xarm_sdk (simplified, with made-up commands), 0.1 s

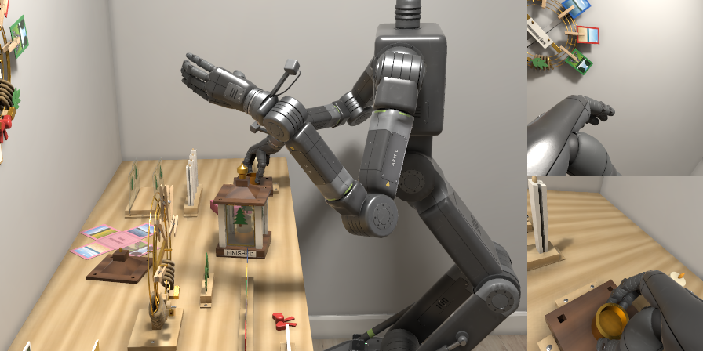R 446 -222 46, 21 17 -96, 65 -76 1, 39, tips 16 18 124, 25 72 125, 6 72 124, -10 43 56, -22 42 51. L 416 353 492, 51 -84 18, -76 -54 -36, 96, tips 15 12 123, 21 -106 124, 4 -106 125, -13 -107 122, -28 -104 102. Base. Camera 44 1840 752, 17 -93 -32, -99 -17 -2
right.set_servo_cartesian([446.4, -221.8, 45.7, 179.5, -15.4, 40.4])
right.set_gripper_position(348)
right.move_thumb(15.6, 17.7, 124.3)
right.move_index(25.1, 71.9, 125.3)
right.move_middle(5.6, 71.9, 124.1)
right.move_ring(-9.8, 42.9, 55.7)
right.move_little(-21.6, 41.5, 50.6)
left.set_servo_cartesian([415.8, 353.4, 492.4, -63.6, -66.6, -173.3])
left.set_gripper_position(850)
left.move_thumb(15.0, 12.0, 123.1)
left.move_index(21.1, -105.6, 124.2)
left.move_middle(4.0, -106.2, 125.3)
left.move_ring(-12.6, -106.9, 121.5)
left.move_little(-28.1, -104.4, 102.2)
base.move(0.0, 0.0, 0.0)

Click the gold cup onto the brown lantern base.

right.set_servo_cartesian([446.1, -221.7, 48.6, 179.8, -15.5, 40.4])
right.set_gripper_position(216)
right.move_thumb(17.6, 45.1, 117.3)
right.move_index(22.2, 57.9, 121.9)
right.move_middle(5.8, 59.0, 120.7)
right.move_ring(-10.0, 43.1, 55.5)
right.move_little(-21.2, 41.6, 50.5)
left.set_servo_cartesian([415.7, 353.3, 492.4, -63.8, -66.6, -173.2])
base.move(-0.1, 0.0, 0.0)
